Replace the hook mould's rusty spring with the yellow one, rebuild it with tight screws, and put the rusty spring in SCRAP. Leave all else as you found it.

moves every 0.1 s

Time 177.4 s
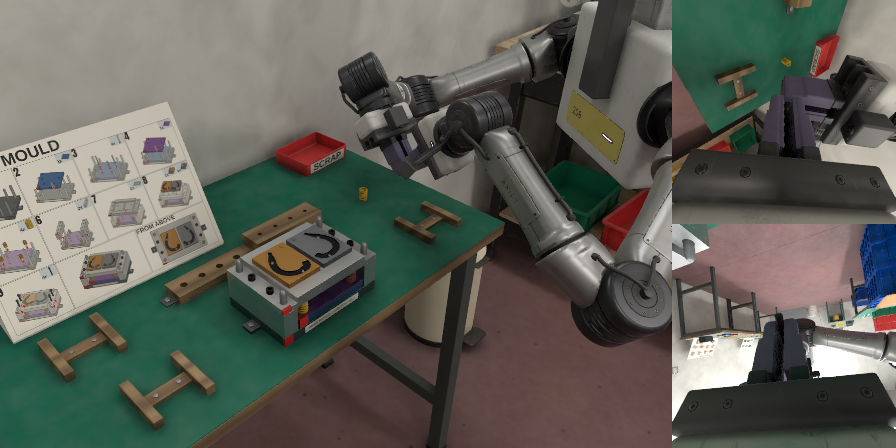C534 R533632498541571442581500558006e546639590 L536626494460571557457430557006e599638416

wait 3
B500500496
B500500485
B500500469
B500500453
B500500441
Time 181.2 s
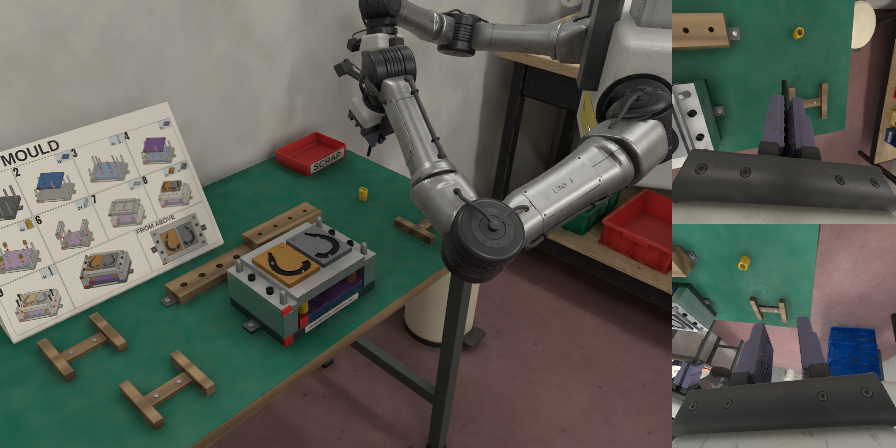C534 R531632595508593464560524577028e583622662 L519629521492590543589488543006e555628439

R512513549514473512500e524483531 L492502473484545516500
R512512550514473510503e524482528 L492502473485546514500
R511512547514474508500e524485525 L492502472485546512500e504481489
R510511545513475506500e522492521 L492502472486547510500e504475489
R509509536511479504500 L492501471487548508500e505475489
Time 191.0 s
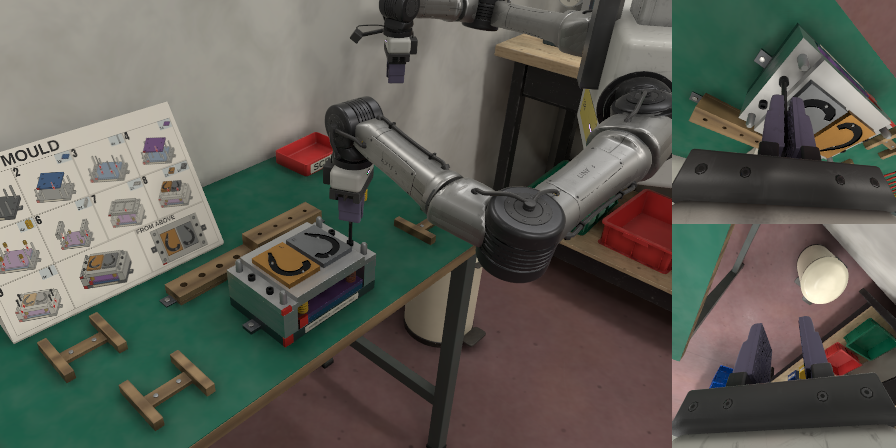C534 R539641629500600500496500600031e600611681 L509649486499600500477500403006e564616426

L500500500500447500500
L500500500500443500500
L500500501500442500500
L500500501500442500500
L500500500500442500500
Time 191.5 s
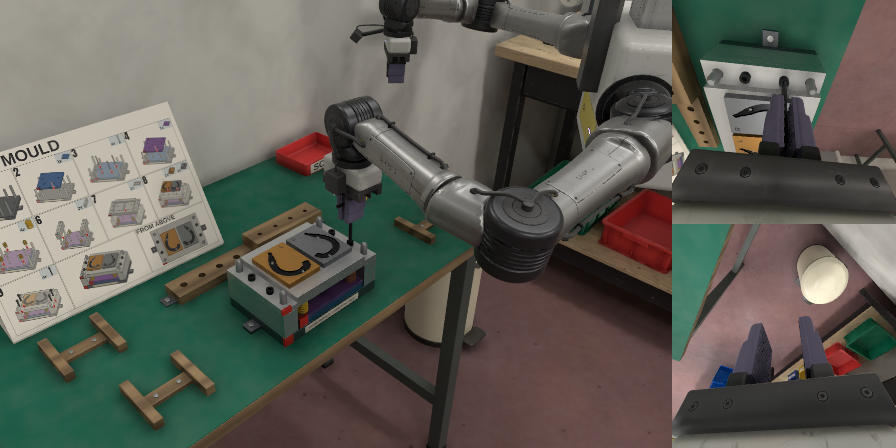C534 R539641629500600500496500600031e600612680 L509649486499600499573500432006e563616426

L500500500500441500500e500498500
L500500500500441500500
L500500500500442500500
L500500501500442500500
L500500500500442500500
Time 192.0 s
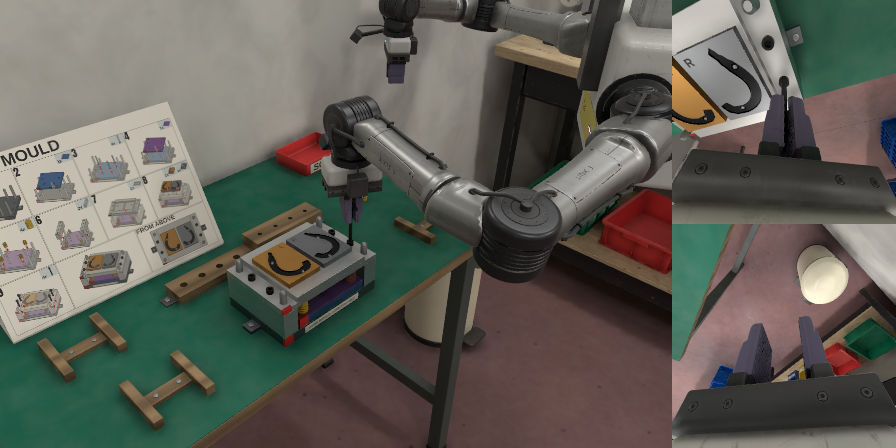C534 R539641629500600500496500600031e600612680 L509649486500600499594500535006e563617427

L500500500500442500500e500499500
L500500500500442500500
L500500500500442500500
L500500500500442500500
L500500500500441500500
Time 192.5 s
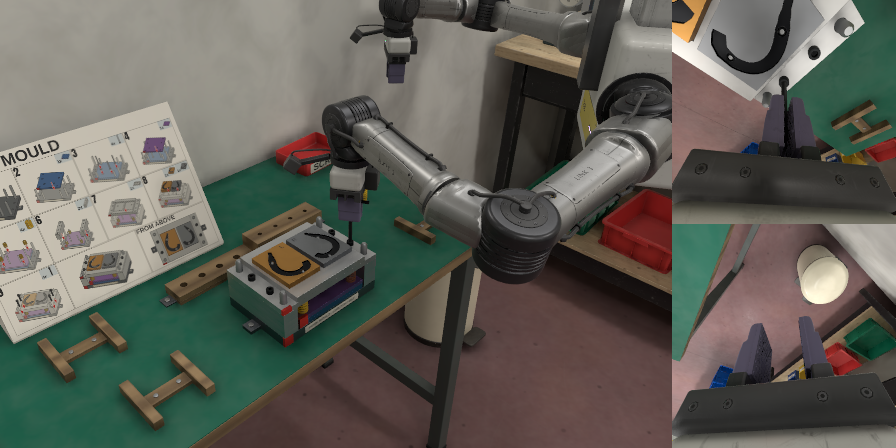C534 R539641629500600500496500600031e600612680 L509649486501600499511501599006e563617427

L500500500500441501500e500499500
L500500500500442501500
L500500500501442500500
L500500500501442500500
L500500500500442500500e501500499
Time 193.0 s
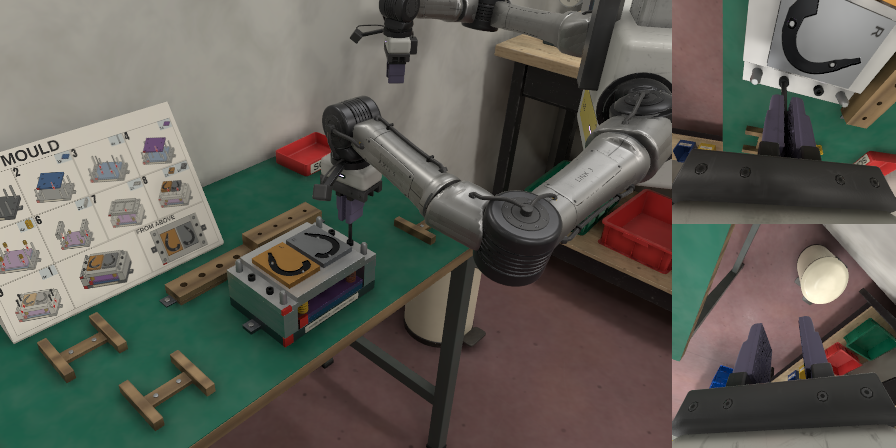C534 R539641629500600500496500600031e600612680 L509649486501600501416500554006e563618427

L500500500500444500500
L500500500500455500500
L500500500500470501500
L500500500500485501500
L500500500500495500500
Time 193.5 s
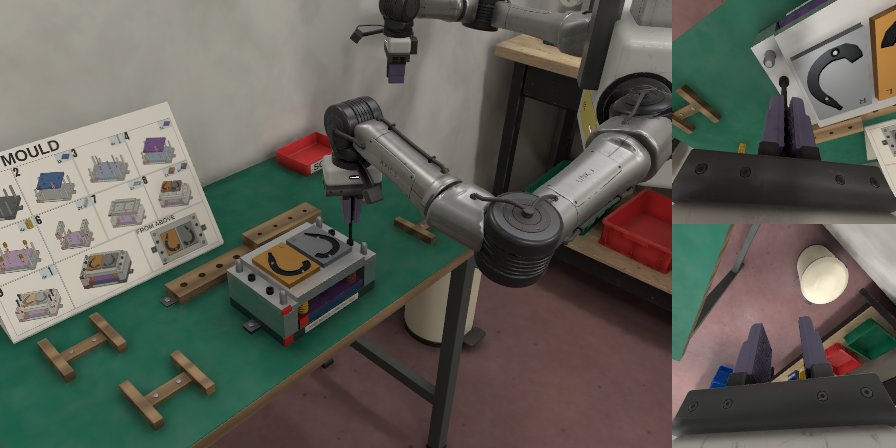C534 R539641629500600500496500600031e600611681 L509649486500600501401500486006e563618426

hold
hold
L500496500500501500500
L500493500500504500500
L500494500500516500500
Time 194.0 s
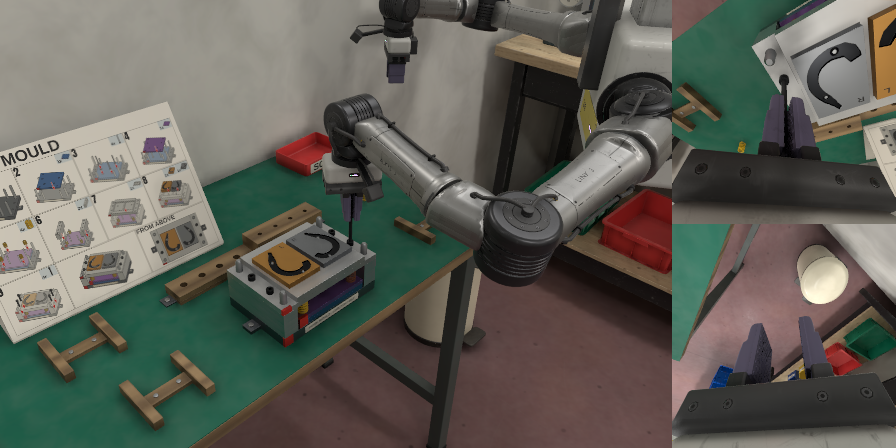C534 R539641629500600500496500600031e600611681 L509648486500600501401500488006e563618427

L500497500500529500500
L500499500500542500500e499495500
L499500500500553500500
L500500500500557500500
L500500501500558500500
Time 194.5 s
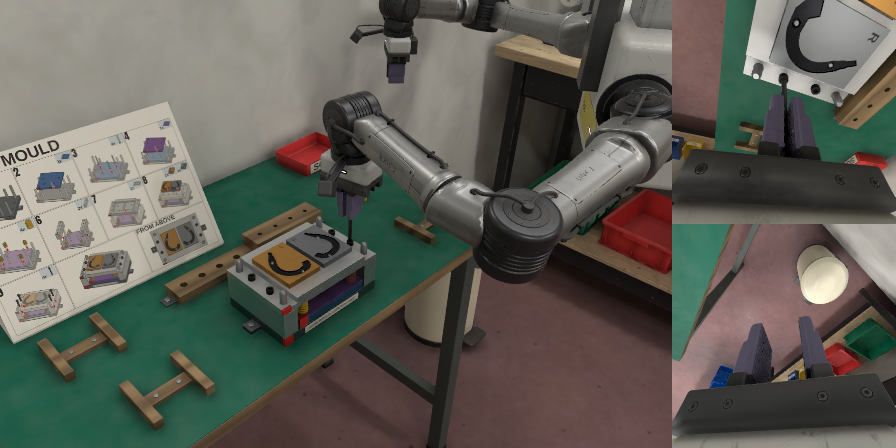C534 R539641629500600500496500600031e600612680 L509647486500600501424500565006e563617427

L500500501500558500500
L500500500500558500500
L500500500500557500500e499497501
L500500500499558500500
L500500500499558500500
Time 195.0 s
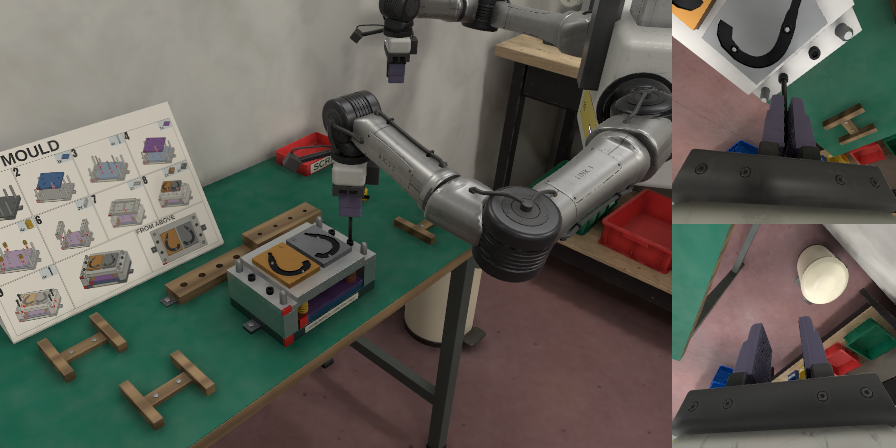C534 R539641629500600500496500600031e600611680 L509647486501600500523500597006e563616427

L500501500500558500500
L500500500500558500500
L500499500500558500500e500495499
L500499500500558500500
L500500500500558500500
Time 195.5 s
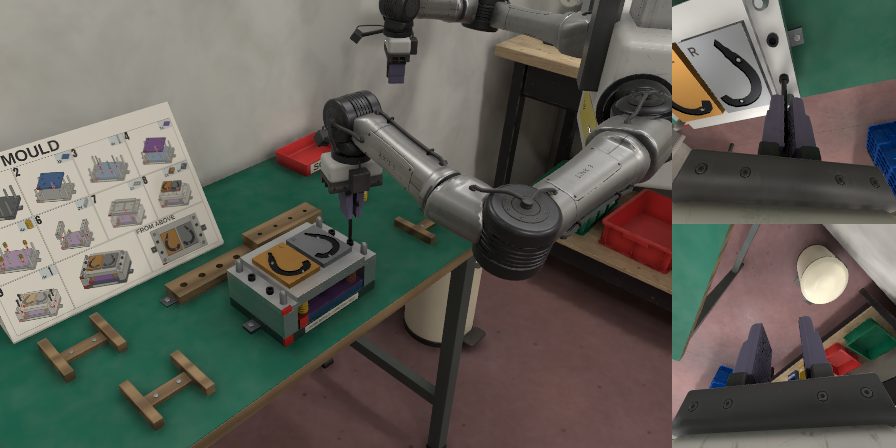C534 R539641629500600500496500600031e600612680 L509647486500600499597500523006e563616427

L500500500500558500500
L500500500500558500500
L500500500500558500500
L501500500500558500500e500497500
L501500500500558500500
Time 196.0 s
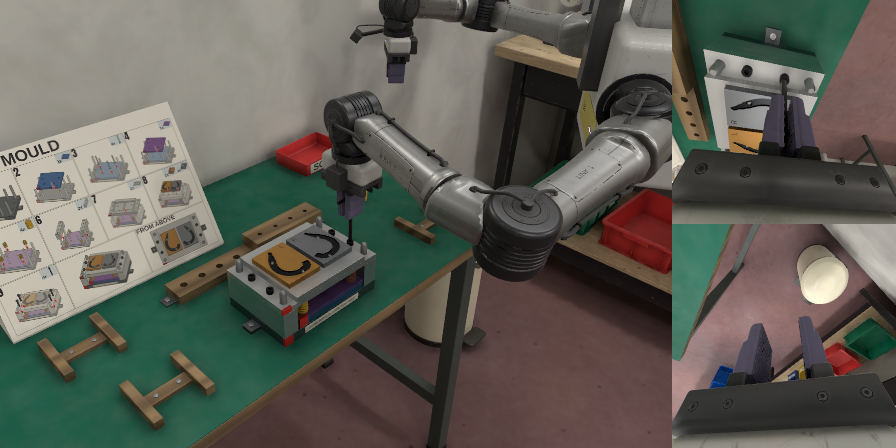C534 R539641629500600500496500600031e600612680 L509647486500600499565500424006e563616427

L500500500500558500500
L500500499500557500500
L500500500500555500500
L500500500500544500500
L500500500500531500500e501495498
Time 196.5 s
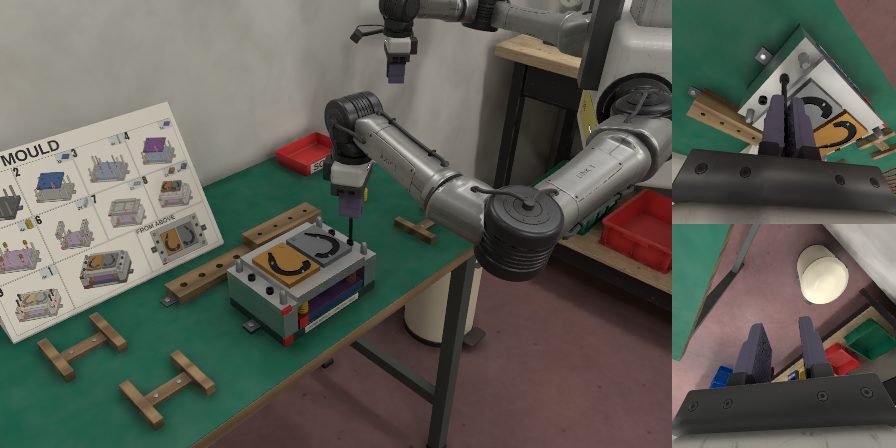C534 R539641629500600500496500600031e600612680 L509647486499600500470500405006e563616426

L500501500500516500500
L500501499
L499502500
L499503500
L500503500
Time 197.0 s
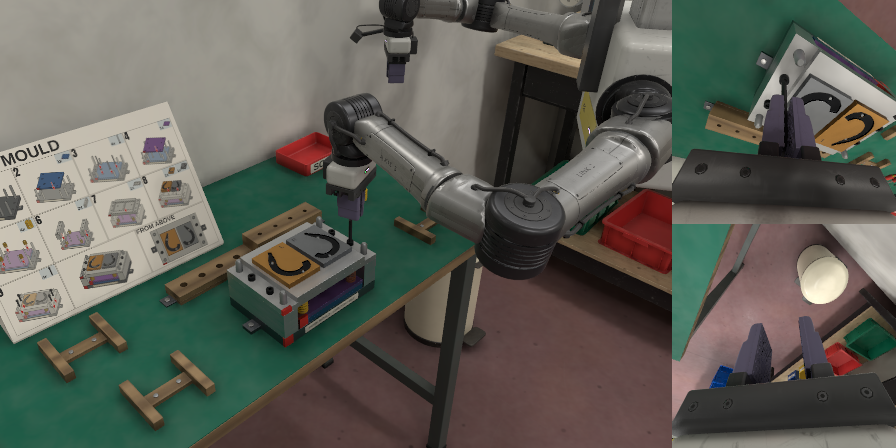C534 R539641629500600500496500600031e600612680 L509648486500600500457500410006e563615426

L500504500
hold
hold
hold
L500500500500486500500
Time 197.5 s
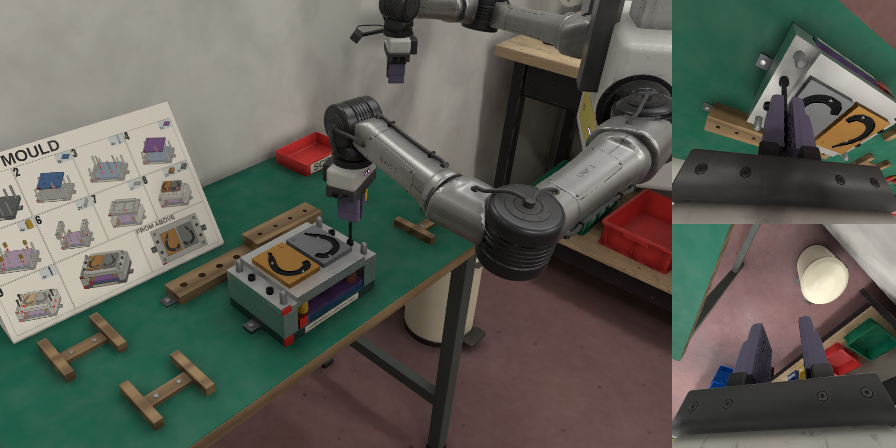C534 R539641629500600500496500600031e600612680 L509649486499600500459500409006e563615426

L500500500500471501500
L500500500500457501500
L500500500500447500500
L500500500500443500500
L500500501500442500500
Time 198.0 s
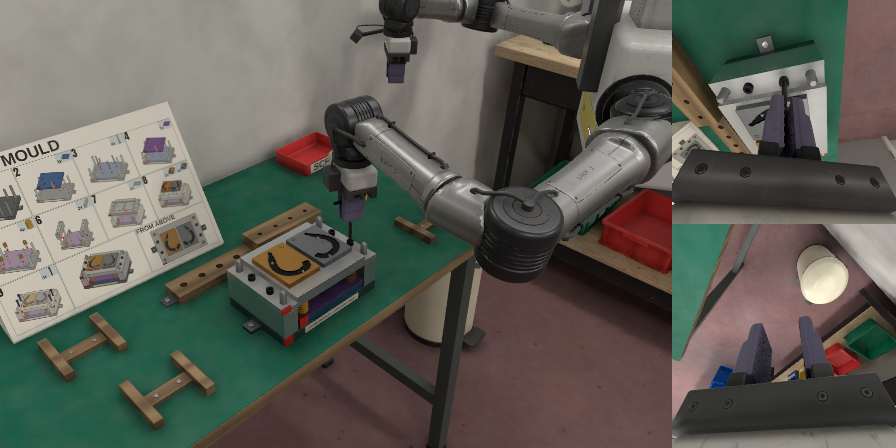C534 R539641629500600500496500600031e600612680 L509649486499600499547500412006e563616426

L500500501500442500500
L500500500500442500500e500498500
L500500500500442500500
L500500500500441500500
L500500500500442500500
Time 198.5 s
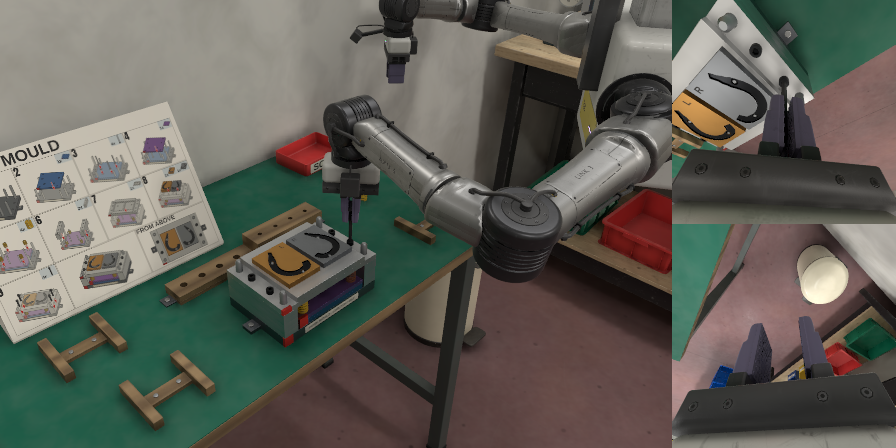C534 R539641629500600500496500600031e600612680 L509649486500600499600500503006e563616427

L500500500500442500500
L500500500500442500500
L500500500500442500500e499498501
L500500500500441500500
L500500500500442500500
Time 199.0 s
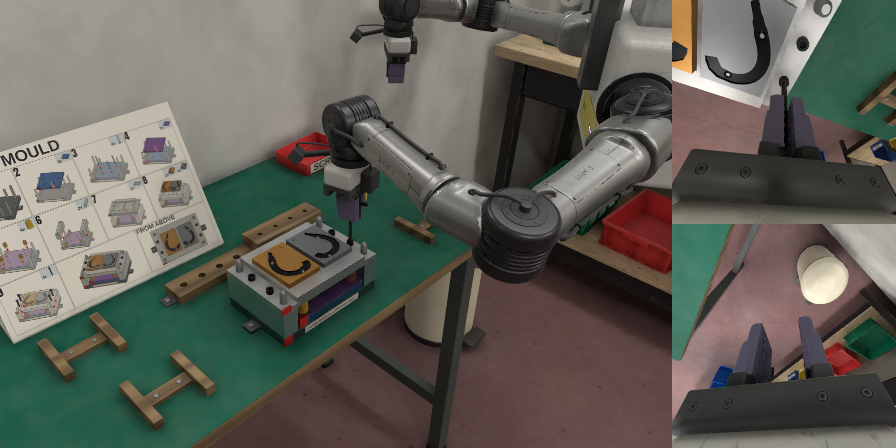C534 R539641629500600500496500600031e600612680 L509649486501600499542500591006e563617427

L500500500500442500500
L500500500500442500500
L500500500500442500500e501500499
L500500500500442501500
L500500500500442501500
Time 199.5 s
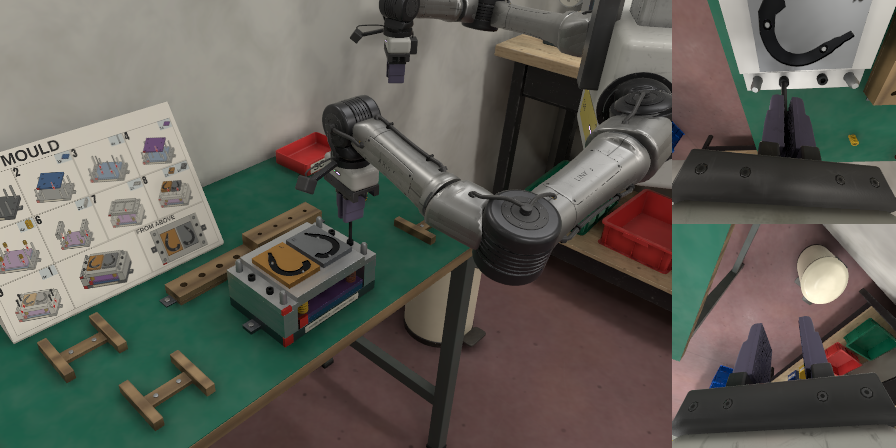C534 R539641629500600500496500600031e600611680 L509649486501600500438500579006e563618427

L500500500500441500500
L500500500500442500500e501500499
L500500500500444500500
L500500500500455501500
L500500500500470501500
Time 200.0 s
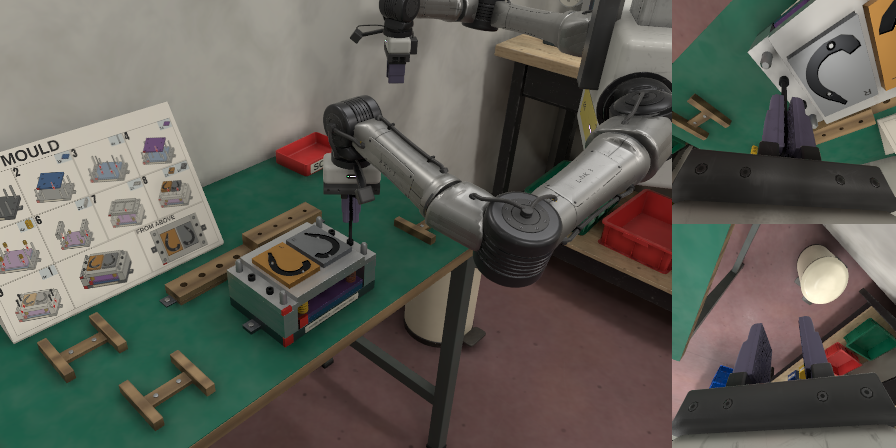C534 R539641629500600500496500600031e600611681 L509649486500600500400500494006e563619427

L500500500500484500500
hold
hold
L500496500500501500500
L500493500500504500500
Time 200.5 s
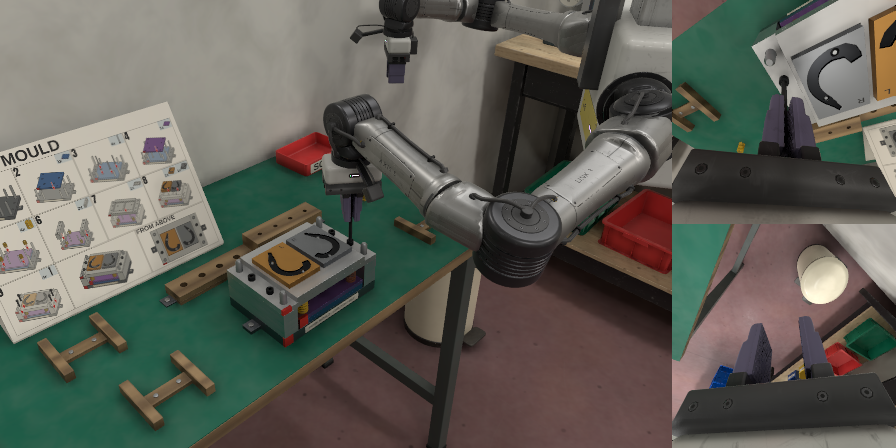C534 R539641629500600500496500600031e600611681 L509648486500600500401500487006e563619427

L500494500500516500500
L500498500500529500500
L500499500501542500500e500496499
L500500500500552500500
L499499500500557500500
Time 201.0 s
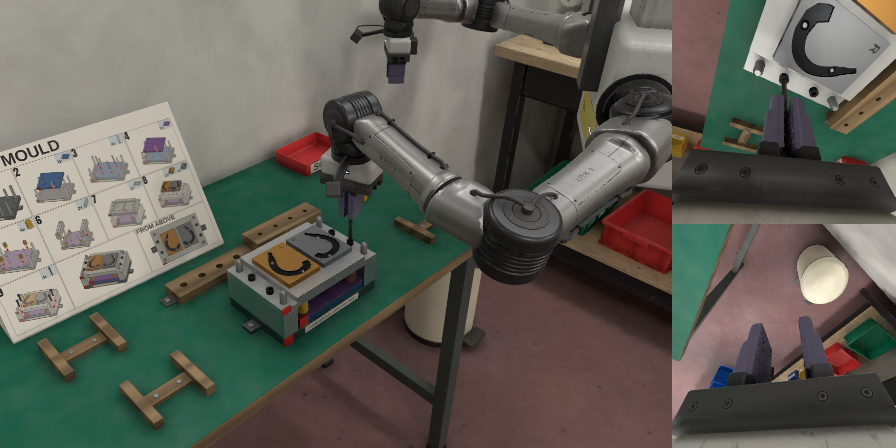C534 R539641629500600500496500600031e600612680 L509647486500600500417500556006e563617427

L500500501500558500500
L500500500500558500500
L500500500500558500500e500497500
L500500500500558500500
L500500500500558500500
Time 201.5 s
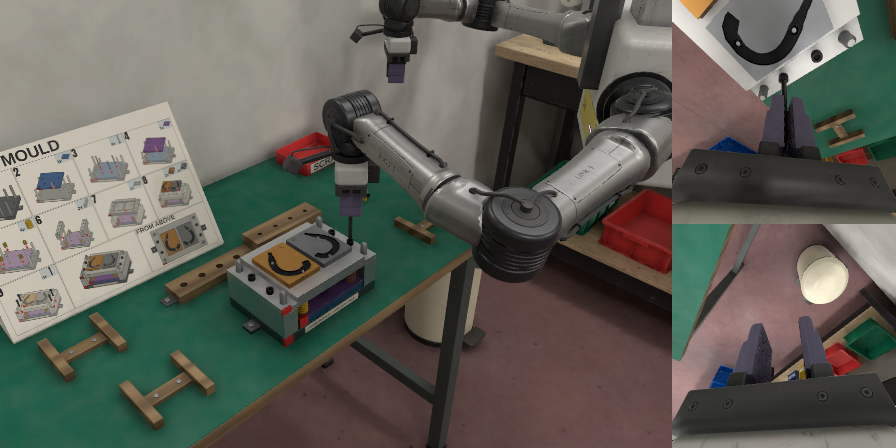C534 R539641629500600500496500600031e600611681 L509647486501600500512500599006e563617427

L500501500499558500500
L500500500499558500500
L500500500500558500500e500495499
L500500500500558500500
L500499500500558500500
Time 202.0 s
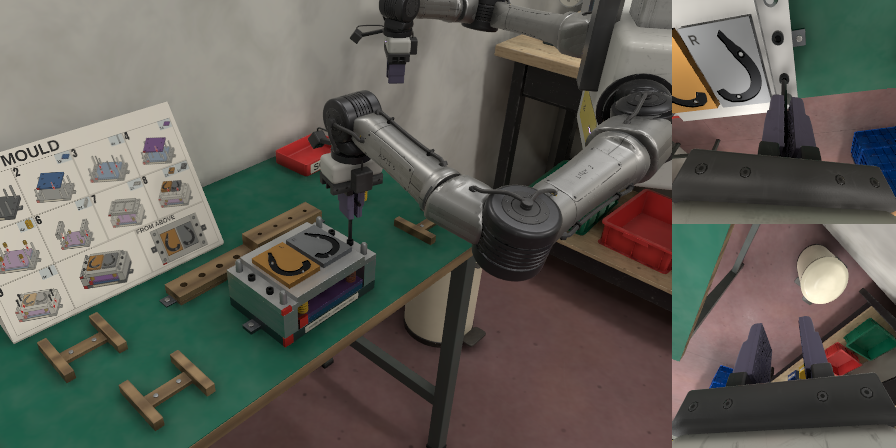C534 R539641629500600500496500600031e600612681 L509647486500600499594500534006e563616427

L500499501500558500500
L500500500500558500500
L500500500500558500500
L500500500500558500500
L500500500500558500500e501498499
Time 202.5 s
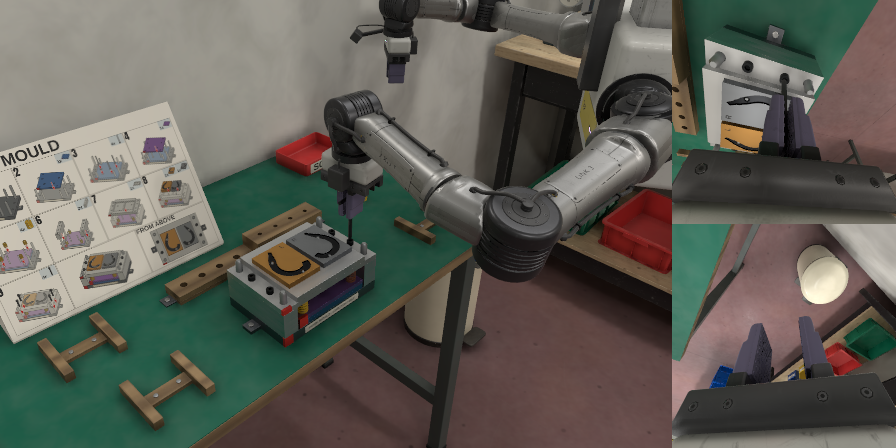C534 R539641629500600500496500600031e600612680 L509647486499600499572500431006e563616427

L500500500500558500500
L500500500500558500500
L500501500500558500500
L500500499500555500500e502497497
L500500499500544500500
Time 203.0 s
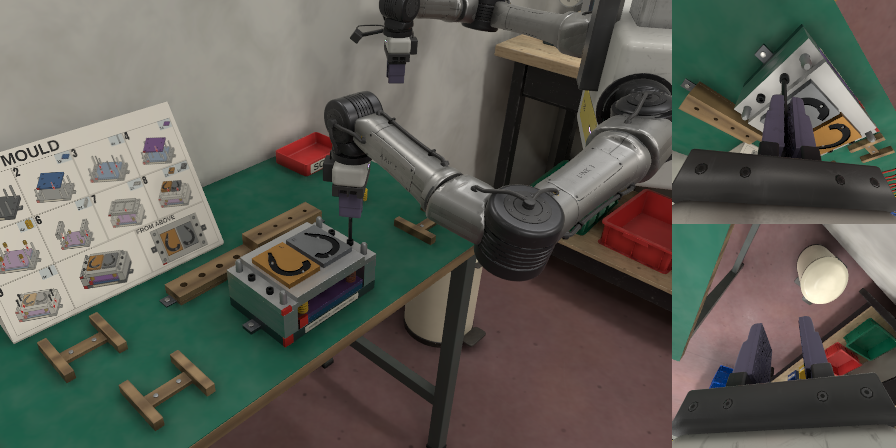C534 R539641629500600500496500600031e600612680 L509647486499600500476500403006e563615426

L500499500500530500500
L500500500500516500500
L500502500
L500502500
L500503500
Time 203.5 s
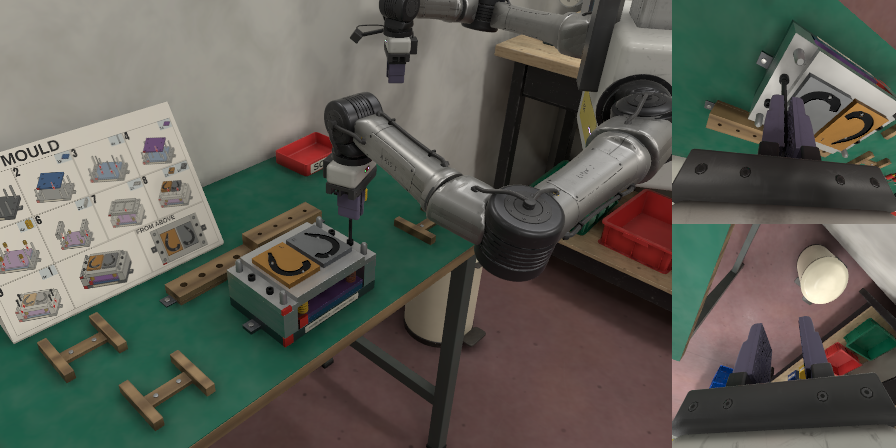C534 R539641629500600500496500600031e600612680 L509648486499600500456500410006e563615426

L500504500
L500504500
hold
hold
L500500500500486500500
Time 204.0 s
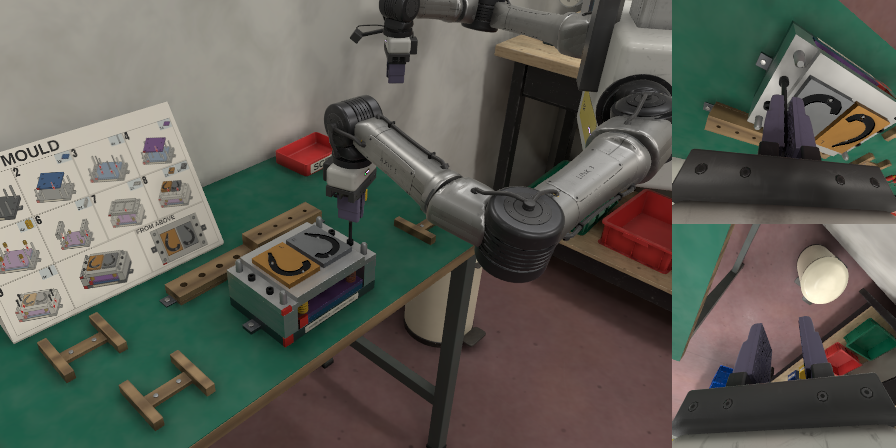C534 R539641629500600500496500600031e600612680 L509649486499600500459500409006e563616426

L500500500500471501500
L500500500500457501500
L500500500500447500500
L500500501500443500500e499498501
L500500501500442500500
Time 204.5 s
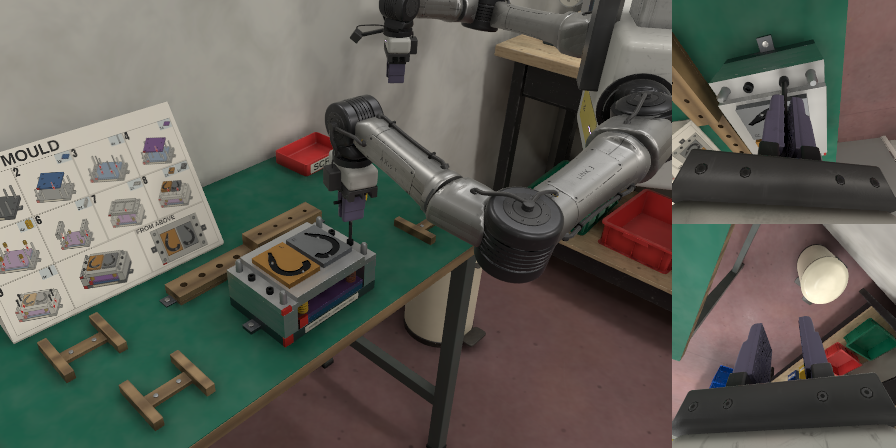C534 R539640629500600500496500600031e600612680 L509649486499600499547500412006e563616426

L500500500500442500500
L500500500500442500500
L500500500500442500500
L500500500500442500500e499499501
L500500500500442500500
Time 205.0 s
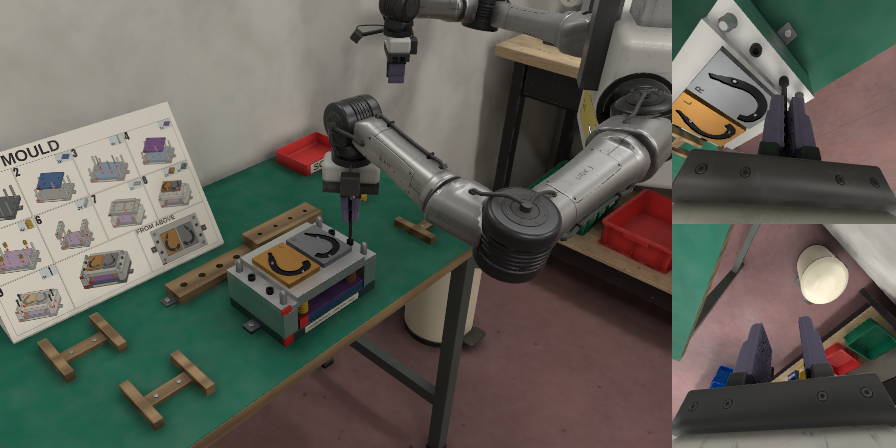C534 R539641629500600500496500600031e600612680 L509649486500600499600500503006e563617427

L500500500500442500500
L500500500500442500500
L500500500500441500500
L500500500500442500500e499499501
L500500500500442500500
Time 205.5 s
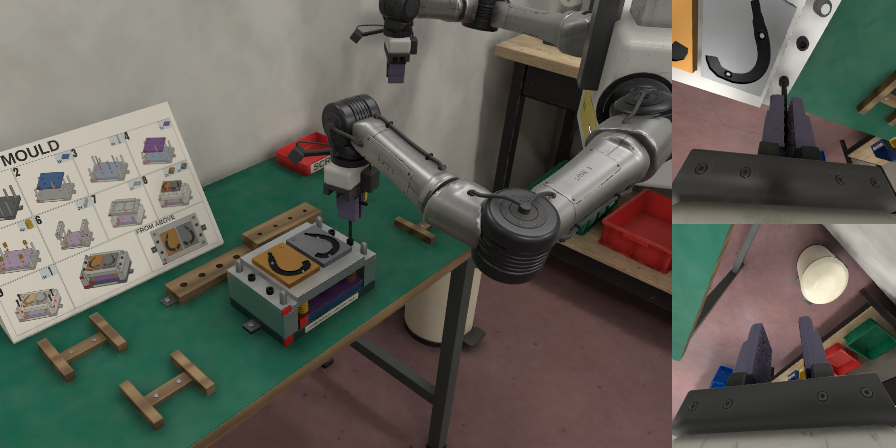C534 R539641629500600500496500600031e600612680 L509649486501600499543500590006e562617427

L500500500501442500500
L500500500500442501500
L500500500500441500500
L500500500500441500500e501500499
L500500500500442500500
